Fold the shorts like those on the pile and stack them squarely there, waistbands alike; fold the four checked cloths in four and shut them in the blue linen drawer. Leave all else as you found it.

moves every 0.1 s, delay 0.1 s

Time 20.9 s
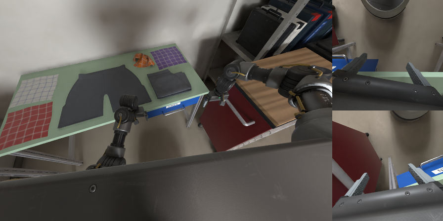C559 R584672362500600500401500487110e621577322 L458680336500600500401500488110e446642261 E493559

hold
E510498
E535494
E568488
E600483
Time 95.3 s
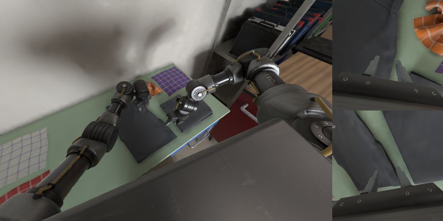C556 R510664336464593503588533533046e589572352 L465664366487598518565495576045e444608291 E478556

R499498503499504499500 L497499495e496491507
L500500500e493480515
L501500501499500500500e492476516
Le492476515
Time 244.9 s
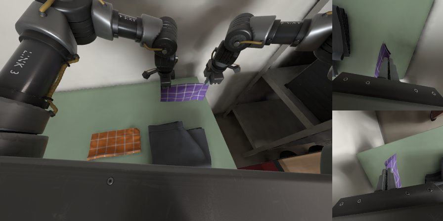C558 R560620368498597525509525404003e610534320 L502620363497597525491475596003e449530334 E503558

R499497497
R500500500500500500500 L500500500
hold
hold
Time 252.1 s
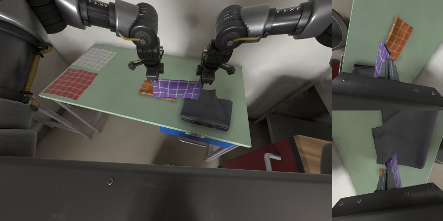C558 R550612363502595531493531405003e601525321 L491612367503595531507469595003e435522332 E503558

hold
hold
R494500501500501500500 L494500503500501500500
R488500503500502500500 L488501507500502500500
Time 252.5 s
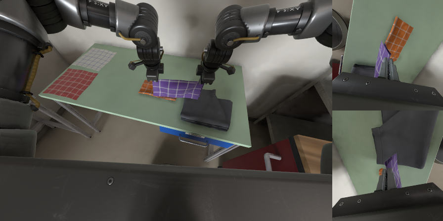C558 R550612363502595531493531405003e601525321 L491612367503595531507469595003e435522332 E503558

R482501504500502500500 L483502510500502500500
R480502505500502500500 L481503511500502500500
R480504505500503500500 L480503512500503500500
R480505505500503500500 L481504512500503500500
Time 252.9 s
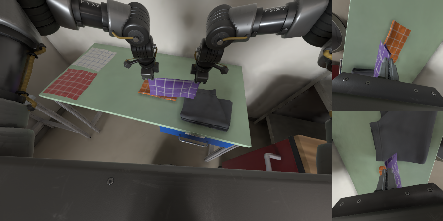C558 R543613365503595531490531405003e595526323 L485613371503595531510469595003e430523332 E503558

R480506505500503500500 L480505512500503500500
R479507505500504500500 L480507512500503500500
R477508505500504500500 L478509513500504500500
R476509505500504500500 L477510513500504500500
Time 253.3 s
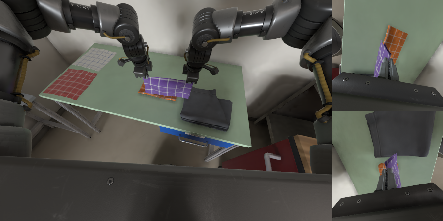C558 R535615367505595530485531406003e586528326 L477615376505595530514469594003e423526332 E503558

R475511505501504500500 L476512513500504500500
R475513505501504500500 L476513514500504500500e484507498
R474517504500504500500 L477517514500504500500
R475521503500504500500 L477521512501505500500
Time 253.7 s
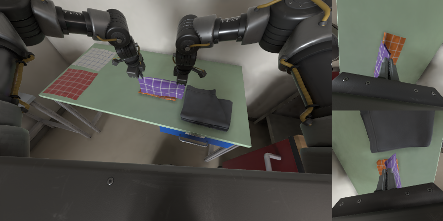C558 R525620369506595530480531407003e575532328 L468620381506595530520470593003e416529331 E503558

R480526499500504500500e473518503 L482525507501504500500
R487527495501503500500e483516502 L488526501500503500500
R492526488 L494526491
R495524482 L495524483501501500500
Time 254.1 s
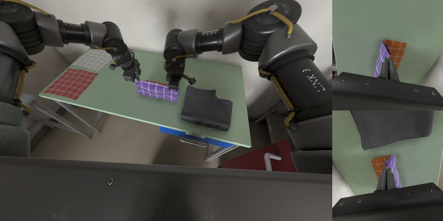C558 R518630368508595530476531408003e565538329 L461630383508595529524470592003e412535331 E503558

R494521475501500500500 L495521475
R493518472 L493518472502500499500
R492518471501500500500 L491518471
R493519474 L492519474e488509496
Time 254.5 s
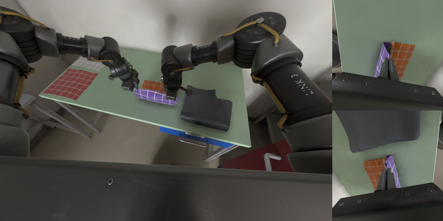C558 R515639358508594532476533409003e562546330 L458639373509594532525467591003e404542330 E503558

R494521476501500499500 L494520475501500500500
R495521477 L495521477
R495520478501500500500 L495520478501500500500
R494520479501500500500e488513498 L494520479501500499500
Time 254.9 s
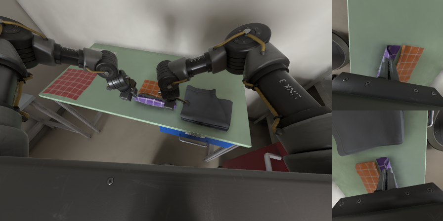C558 R513646349509594533476534409003e559550330 L456646365509594533524466591003e401545329 E503558

R494519480502500500500 L494520480
R495518482 L495519482501500500500
R496519482501500500500 L496518483502500500500e491520496
R497517484501500499500 L497516484e487525493
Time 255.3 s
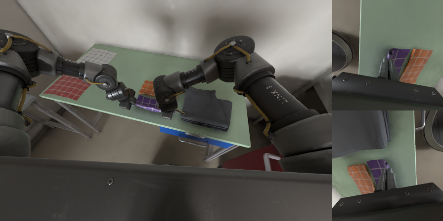C558 R511655342509593534476536410003e555557329 L454655357509594534524465590003e398552328 E503558

R496516485 L496515485e489522493
R495513486501500500500 L495514485501500500500
R496512486501500500500 L496512486
R497510487 L497511487
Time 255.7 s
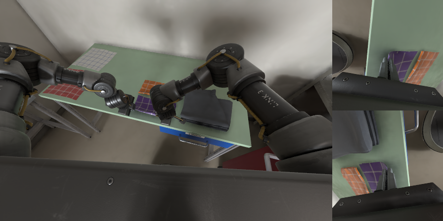C558 R509660336509593536476537410003e551562328 L452660351509593535524463590003e395559326 E503558

R498506492 L499506493
hold
L500500499
hold
hold
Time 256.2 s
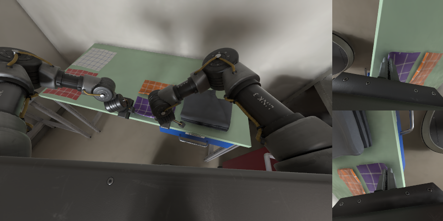C558 R508662333509593536476537410003e548564327 L452662348510593536524463590003e393561324 E503558

R501500500501501500510 L500499500501500500506
R501499500501501500512 L500499500501500500512
R500499499 L500499500
R500499499500500500508 L500498500500500500511
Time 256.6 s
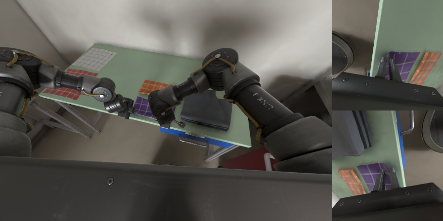C558 R509662333510593537476538411015e548564327 L452662348510593536524462589015e393562324 E503558

R501499499
R501498499 L500498499
R501498499 L499498499
R502498498 L498498499
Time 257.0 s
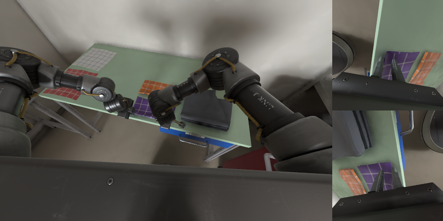C558 R509662333510593536476538411022e548564327 L452662348510593536524462589021e393561324 E503558

R504498496499500500500 L495499499499500500500
R506498494498500500500 L492499498
R508498493e504493502 L489498498498500500500
R510498492498500501509e505490502 L488497498498500500508
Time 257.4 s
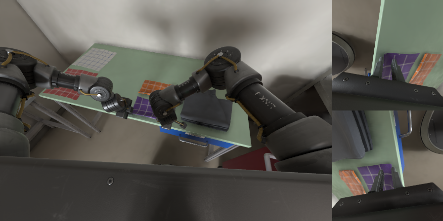C558 R511661331510593535476536410022e550563328 L449661347510593535524464590021e390560323 E503558

R511497492498500501500 L487497499498500501500
R512497492497500500500 L487496499498500501500
R512495493497500501500 L486494500497500501500
R513493493496500501500 L485493500496500501500
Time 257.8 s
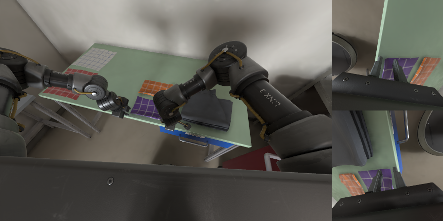C558 R515660328509594532475533409031e552560329 L444659347509594533524466591029e387559321 E503558

R512490494496500501500e512483503 L486491500496500501500
R511489494496500501500e509477502 L488489501496500501500e495485498
R509487496495500501500e512477502 L491487501494500502500e500483500
R508485497493500502500 L493485502493500502500e503483503
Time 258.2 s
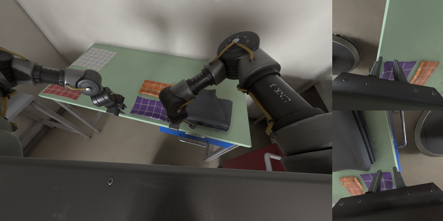C558 R519656326507596527475528407031e557555330 L439656347508596527525472593029e383555319 E503558

R507482500492500502500 L495482502492500502500
R506481501492500502500 L496480504493500502500
R504475504493500502500 L498475506493500502500
R503477504493500502500 L499477505493500502500
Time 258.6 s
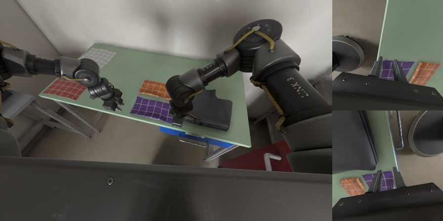C558 R522649326505598518474518405031e565548330 L437649349505598518525482595029e384548319 E503558

R502484503 L500483503495500502500
hold
R500499500499500500500
hold
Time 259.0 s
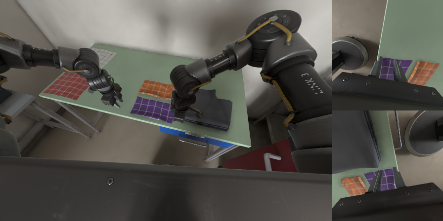C558 R522644327503599512474513404031e570544330 L437643350503599512526488596029e386543321 E503558

hold
hold
R500501508499500500500 L505502507499500500500
R499501516498500501500e504498500 L509504514497500500500
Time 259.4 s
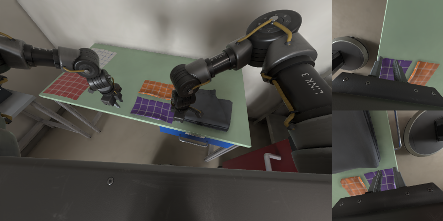C558 R522644327503599512474512404031e571544330 L437643350503599512526487596029e387543321 E503558

R497503523496500501500 L512506519496500501500
R496504526496500501500 L513508521496500501500
R496506527495500501500 L515509522496500501500
R495507528495500502500 L516510523495500501500
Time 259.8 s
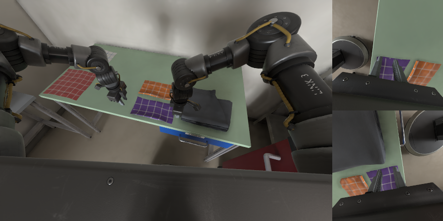C558 R521645336502600507474507404031e571544330 L441647357502600507526493596029e394545325 E503558

R495510528495500502500 L516512522495500502500
R495512527495500501500 L516514522495500502500
R495513526495500501500 L516515520495500501500
R494514525496500501500 L516515518495500501500
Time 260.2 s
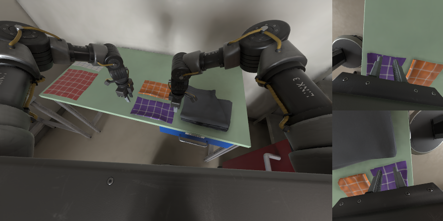C558 R519649347500600499474499403031e570549330 L447652366500600499526501597029e407549331 E503558

R495516523 L515516516
R495518521 L515516515
R497521518 L514517512
R496521515 L513517510
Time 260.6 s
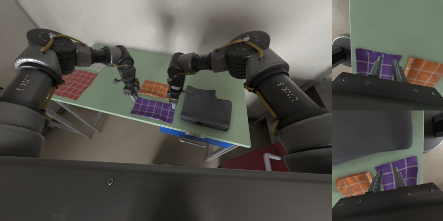C558 R517656356500600496474496403031e563555330 L454658373499600496526504596029e420555335 E503558

R496520513 L511516508
R497517510 L508513507
R499511506 L505507504
hold
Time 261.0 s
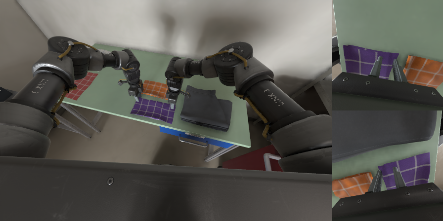C558 R516664360500600496474496403031e557561329 L457664376499600496526504596029e427561336 E503558

hold
L500500499
hold
hold
hold
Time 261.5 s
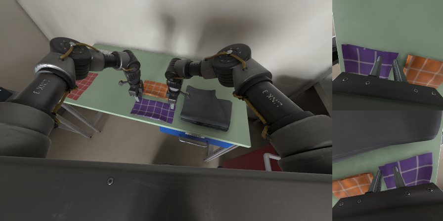C558 R516664361500600497474497403031e557562329 L458664376499600496526504596029e428561336 E503558

R500500500 L500500500
R500501500 L500501500
hold
R500502499 L500502500
hold
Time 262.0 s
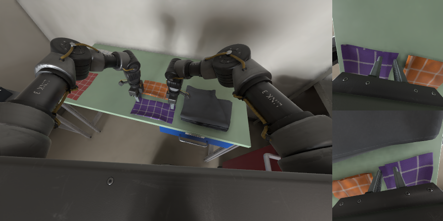C558 R516665361500600497474497403031e557563329 L458665376499600496526504596029e428562336 E503558

R500501499 L500502499
R500501500
L500501500
R500501500 L500501500
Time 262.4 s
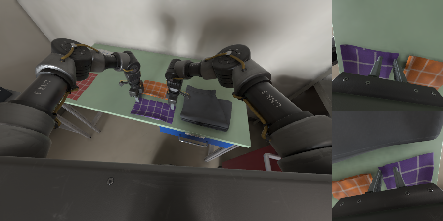C558 R516665361500600497474497403031e556563329 L458665376499600496526504597029e428562336 E503558

R500501500 L500502500
R500502500
L500501500
R500501500 L500501500
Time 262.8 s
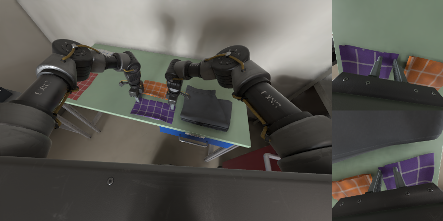C558 R516666361500600497474497403031e556564329 L458666376499600496526504596029e428563336 E503558

R500501500
L500501500
hold
hold
hold
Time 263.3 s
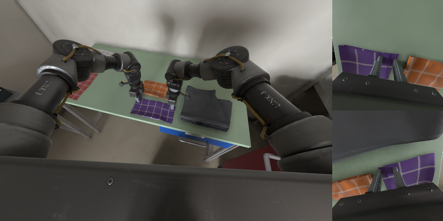C558 R516666361500600497474497403031e556564329 L458666376499600496526504597029e429563336 E503558

hold
R500501500
hold
R500502500 L500501500
hold
R500501500499500500495 L500501500500500500496
hold
R500501501500500500490 L501502502500500500494
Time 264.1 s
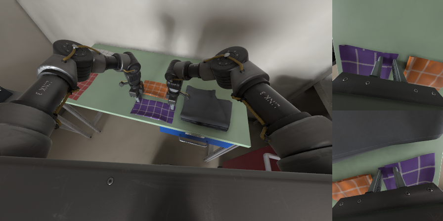C558 R516666361500600496474496404030e556564329 L458666376499600496526504597026e429563336 E503558

R501502502 L501501503
R501502503500500501497 L501501503500500500495
R501501503 L501501503
R501501503 L501502503
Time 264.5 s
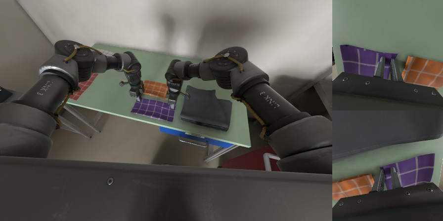C558 R516666362499600496474496403018e556564329 L458666377499600496526504597016e430563336 E503558

hold
hold
hold
R500491500 L500491501
R500480500501500499505 L500480501500501500505
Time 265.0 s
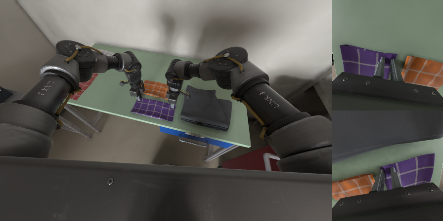C558 R516666362499600496474496404018e556565329 L458666377499600496526504597016e430564336 E503558

R500469499504498498500 L498470501501503500500
R499465494507497498500 L495467499501506499500
R497463489509496498500 L489465499501507499500
R495465484509495497509 L486467499502507499509
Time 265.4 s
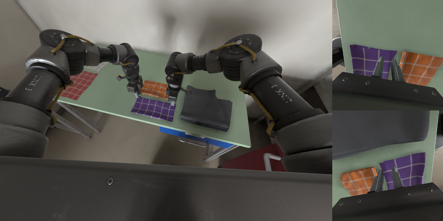C558 R516653360501600504477505403023e561553330 L456653378500600498532502595021e424554336 E503558

R495470483508495497500 L484472499502507500500
R495476483506497498500 L484479499501506500500
R497486489503498499500 L489488500
R499495495
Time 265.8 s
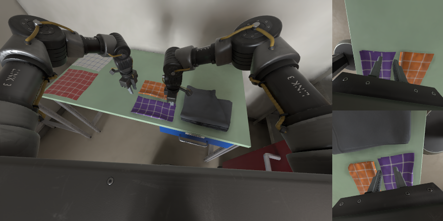C558 R514643354504599513482514403032e563546330 L451645377500600500539500592030e418547335 E503558

R501500499
hold
hold
B499500496
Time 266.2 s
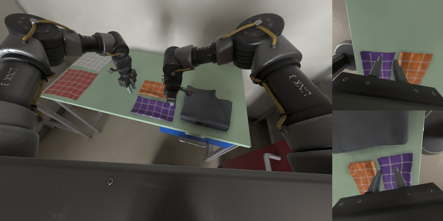C558 R514643354504599513483514402032e563545330 L450645377500600499539501592030e417546334 E503558

L500499499 B496500484
B493500467
R503500499 L503499500 B489500451
L505499500 B487501440
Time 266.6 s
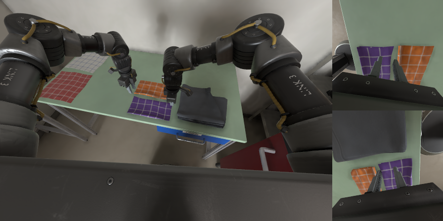C558 R514643354504599513483514402032e564545330 L451645377500600499539501592030e418546334 E503558

R503499499 B486501434
R501499499501501500500e498495499 B486501434
Re497495499 B486501440
B488501450
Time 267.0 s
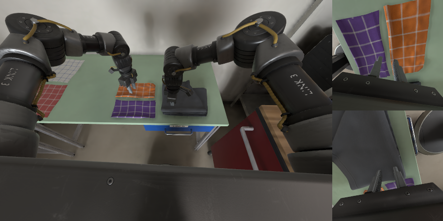C558 R514642354504599514482514403032e560544332 L451644377500600499539501592030e414546333 E503558

B492500464
R499500501 L499500500 B496500481
R498501502 L498501501
R497501501499499500500 L496501500
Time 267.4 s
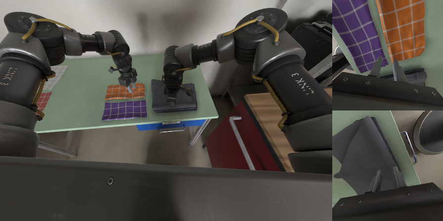C558 R514642354504599514482515403032e562543330 L451643378500600499539501592030e417546335 E503558

hold
R500500499500500500500
hold
R501500500
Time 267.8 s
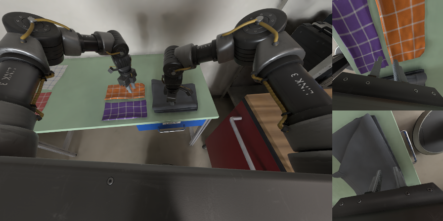C558 R514642354504599514482514403032e563543330 L450643377500600499539501592030e417546334 E503558

hold
hold
L500500500
hold
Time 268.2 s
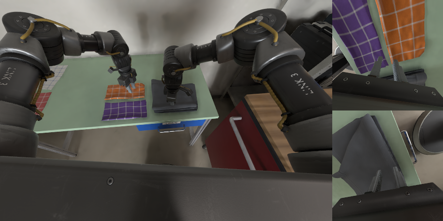C558 R514642354504599514482514403032e562543330 L450643377500600499539501592030e417546334 E503558

hold
R501500492501499500500 L499499495500501500500
R502501481503498500500 L497498488500504500505
R503502470504496500500 L495497481500506500500
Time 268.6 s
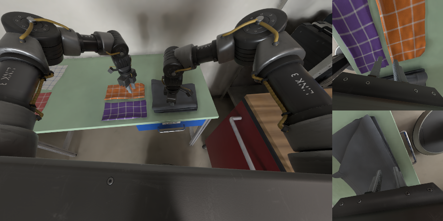C558 R514642352504599514483515403032e562543330 L450643376500600499540501592030e416546334 E503558

R504503465505495500500 L495496477500507500500
R504505462506495500500 L494497475500508500500
R504508461507495501500e496503500 L494497474500509500507
R503511461507494501500 L493497475500510500500
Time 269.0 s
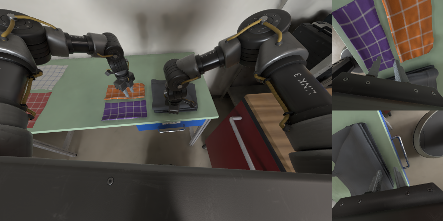C558 R516644338502597522489522403032e565543330 L448642367500600500549500587041e409543332 E503558

R503513462507493500500 L493497476500510500505
R503515465507493500500 L492498477500511500500
R503517470508493500500 L492498479500511500504
R502520477508494500500 L492498484500512500500
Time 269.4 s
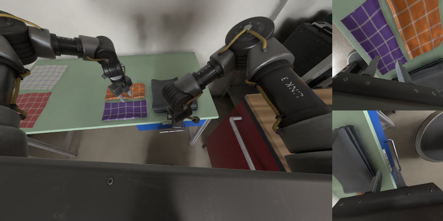C558 R517649324499595532498532405032e559547330 L445641358500600500561500579051e402541329 E503558

R502522484509494500500 L492498489500513500505
R501526491509495500500 L491499492499515500500e494494496
R500532494509496500500 L491500495499518500504e494493496
R500537497510498500500 L491500496500519500500
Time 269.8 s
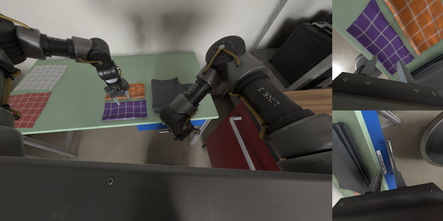C558 R518660318496590544505545411032e547560328 L441640353500600500577500563060e397539326 E503558

R500541498510499500500e476544487 L491500497500519500505
R500540500510499500500e485547486 L492500498500519500500
R500535501509499500500e497548486 L494500498500519500500
R501528501507499500500e506541490 L497500498500518500500
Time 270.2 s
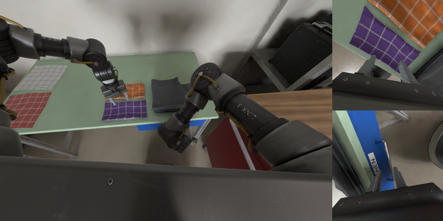C558 R517675318495583555506556417032e542579322 L439641353500600500591500541065e395538325 E503558

R501522503e515532493 L499500498500517500500
R501517506e521521497 L500499498500515500500
R500513509e521513500 L501499497500514500505e496506500
R499509510e519507501 L501500497500513500500
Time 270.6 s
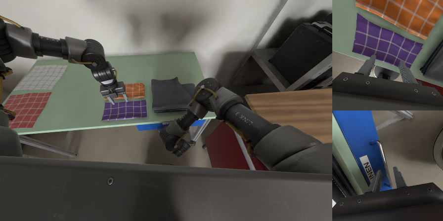C558 R517682320495581558507559419032e546587321 L438640352500600500597500523065e395537325 E503558

R500507510e516503502 L500501497500511500500
R500504508e512501501 L500500499500508500500
Re507500501
hold
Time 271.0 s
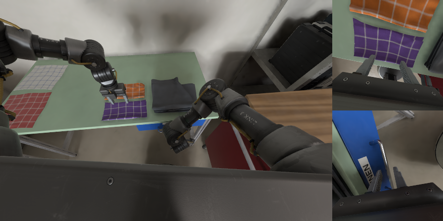C558 R517685323495581558507559419032e552589321 L438641351500600500600500509070e394538324 E503558

hold
hold
hold
R500500500
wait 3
R500502501
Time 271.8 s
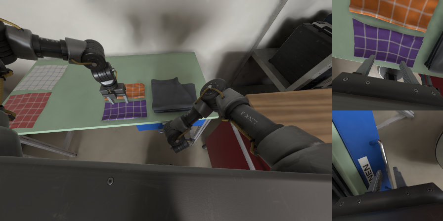C558 R517685323495581558507558419032e553589321 L438640351500600500600500509070e394538324 E503558

R500504503
R500505504e505503499
R500505504e507504499
R499505503501500500500e506505500
